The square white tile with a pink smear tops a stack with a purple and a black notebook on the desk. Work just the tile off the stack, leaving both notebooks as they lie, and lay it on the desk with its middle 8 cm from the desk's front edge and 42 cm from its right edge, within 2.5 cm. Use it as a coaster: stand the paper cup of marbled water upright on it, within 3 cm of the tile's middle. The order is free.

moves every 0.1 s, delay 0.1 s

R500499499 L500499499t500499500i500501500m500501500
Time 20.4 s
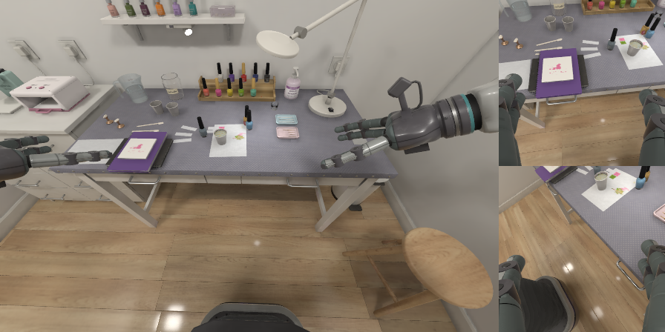C551 R546566315431566530555520581126t500425646i512574647m488574647e640575237 L403564313513558580598504482126t500575645i512426647m488426647e367604216

L499501503t500494500i500506500m500506500
L497504509499500501500t500488500i500512500m500512500
L494510520497499501500t500488500i500512500m500512500
L492516531496499502500t500490500i500511500m500511500
L490520538496499502500t500493500i500511500m500511500
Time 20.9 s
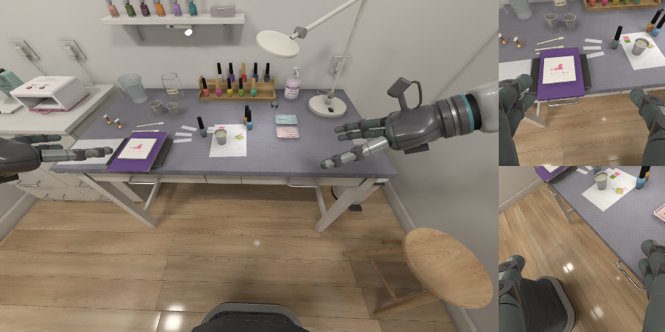C551 R546566315431566530555520581126t500425646i512574647m488574647e640575237 L402568319511561579598504482107t500563646i512439647m488439647e366602217

L488521542496498502500t500495500i500511500m500511500
L488522543496498502500t500495500i500511500m500511500e489480520
L488522542495499502500t500494500i500511500m500511500e490480523
L489522542495499502500t500493500i500511500m500511500e492480525
L488521543496498503500t500491500i500505500m500505500e495481528
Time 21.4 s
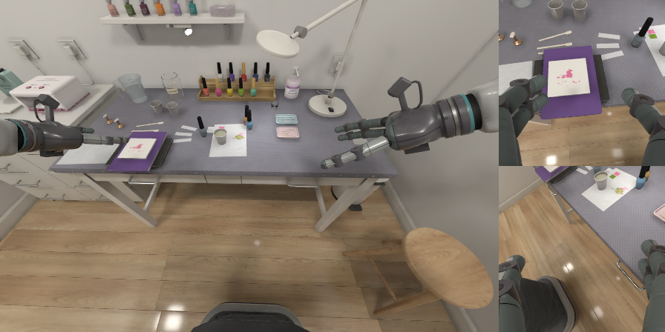C551 R546566314431566530555520581126t500425646i512574647m488574647e640575237 L396580341507568573598507484081t500554646i512455647m488455647e360592225

L489521542496498503500t500491500i500505500m500505500e500488531
L489520540496499502500t500491500e506496533
L491517534497499501500t500503500i500501500m500501500e510502530
L495510523498499501500t500492499i500510499m500510499e510504523
L498505513t500498500i500501500m500501500
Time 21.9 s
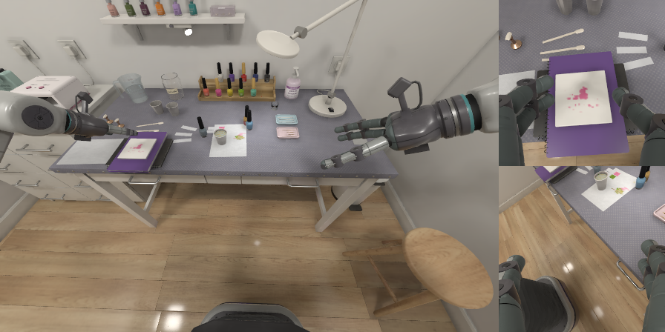C551 R546566314431566530555520581126t500425646i512574647m488574647e640575236 L390592361503574567599509486067t500545646i512461647m488461647e360587239

Lt500496500
L500499500t500498500
hold
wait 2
L500498498
L500497497
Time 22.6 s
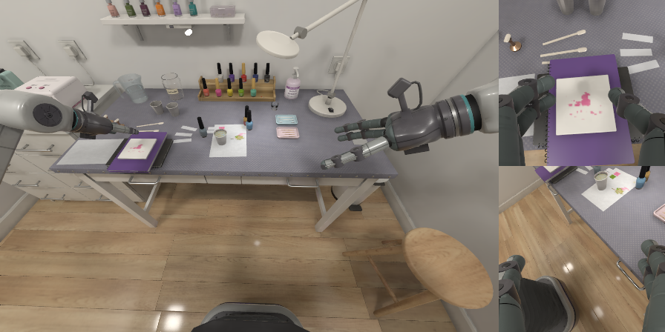C551 R546566314431566530555520581126t500425646i512574647m488574647e640575236 L390593364502574567599510486060t500539646i512462647m488462647e362588243

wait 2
L500498499
hold
L500499501
L501504507
L501511517
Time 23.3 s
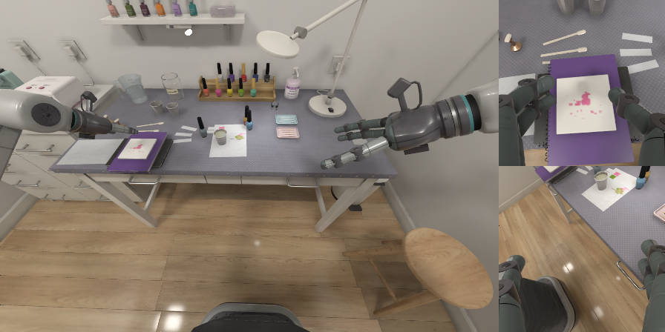C551 R546566314431566530555520581126t500425646i512574647m488574647e640575236 L390592364502574567599510486060t500539646i512462647m488462647e362588243

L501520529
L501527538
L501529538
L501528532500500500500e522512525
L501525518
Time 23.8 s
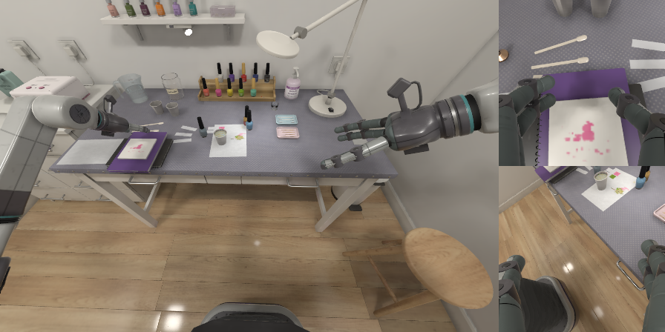C551 R546566314431566530555520581126t500425646i512574647m488574647e640575236 L390604379502574567599509486060t500539646i512462647m488462647e369592253

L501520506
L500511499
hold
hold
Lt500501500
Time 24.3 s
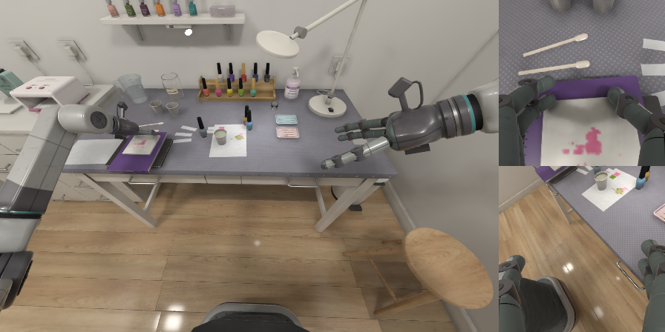C551 R546566314431566530555520581126t500425646i512574647m488574647e640575236 L390612385503574567599509486059t500538646i512462647m488462647e373595256

L499501498
L499496498
L500490499t500502500
L502486505500501501500
L504487511t500501500
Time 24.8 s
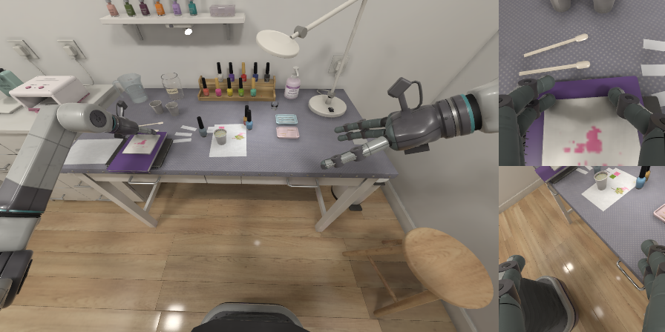C551 R546566314431566530555520581126t500425646i512574647m488574647e640575236 L390611384502574567599509486060t500539646i512462647m488462647e373594256

L505496513500501500500
L504505510t500499500
L502511505
L500510501
L500506498
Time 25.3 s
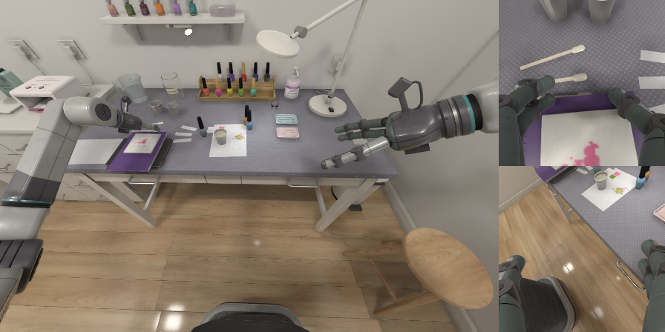C551 R546566314431566530555520581126t500425646i512574647m488574647e640575236 L392611390503575567598510485060t500539646i512462647m488462647e376594261

hold
hold
hold
L500499492
L500499484e496505490
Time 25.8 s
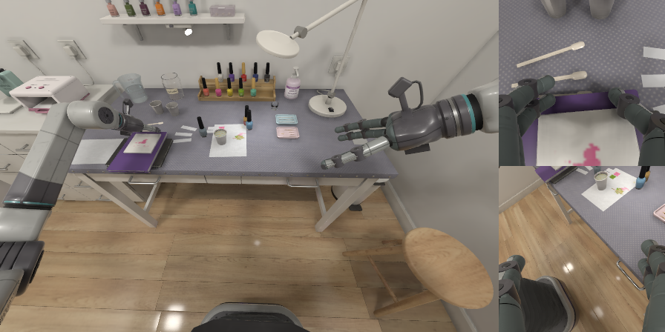C551 R546566314431566530555520581126t500425646i512574647m488574647e640575236 L392613389503574567598510485060t500539646i512462647m488462647e376594260

L499498476e492505483
L499498472e489503479
L498498469
L499499469
L499499470
